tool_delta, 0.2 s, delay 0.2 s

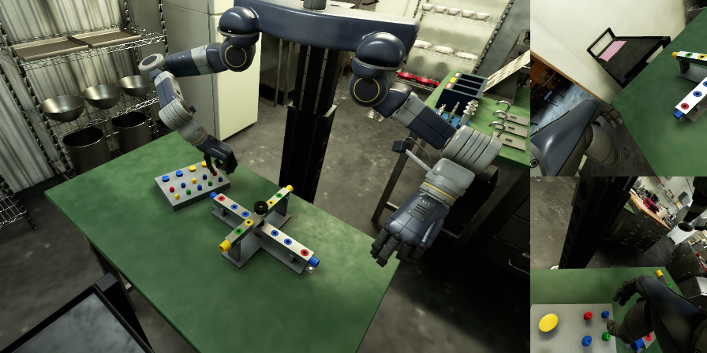R -111 598 741, 0 100 0, 99 0 10, 34, tips 15 22 124, 24 71 125, 6 71 125, -10 40 66, -21 39 60. L 276 468 349, -1 100 0, 75 1 66, 37, tips 15 -21 125, 23 -72 125, 6 -73 125, -10 -40 66, -21 -39 60. Base. Camera 1527, 4 64 77, 100 -6 0

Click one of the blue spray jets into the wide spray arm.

R501499513500500500490t500505500i500496500m500495500r500500500l500500500 L500500500t500501500i500500500m500500500r500500500l500500500 B500500500
